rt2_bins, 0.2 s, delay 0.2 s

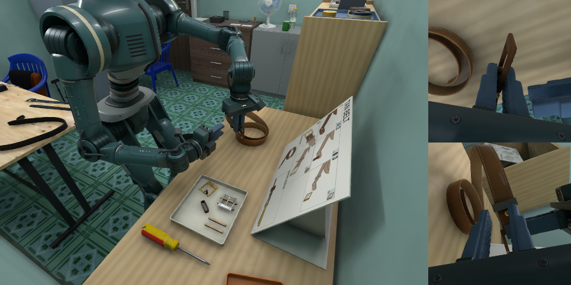R 427 -61 114, 29 96 -1, 9 -2 100, 22. L 486 -35 121, -1 2 -100, -68 -73 -1, 8. Base. Camera 650 -655 568, -30 72 -63, 92 38 -1

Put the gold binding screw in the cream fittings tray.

0 130 130 130 126 124 131 205 128 128 128 128 128 128 255 128 128 128
